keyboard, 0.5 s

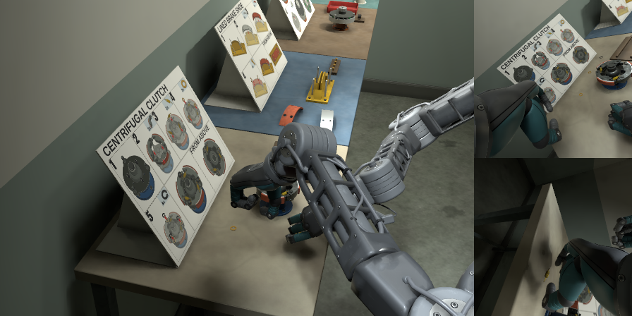R 138 785 912, -51 70 50, -70 0 -72, 24, tips 16 20 106, 16 74 107, 6 43 74, -10 40 66. L 39 642 794, 0 100 -1, 80 0 -60, 7, tips 17 -31 107, 18 -63 108, 6 -43 74, -10 -40 66. Base. Camera 802, 0 55 84, 100 -1 0

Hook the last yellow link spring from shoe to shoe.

R> a3 f13 w1
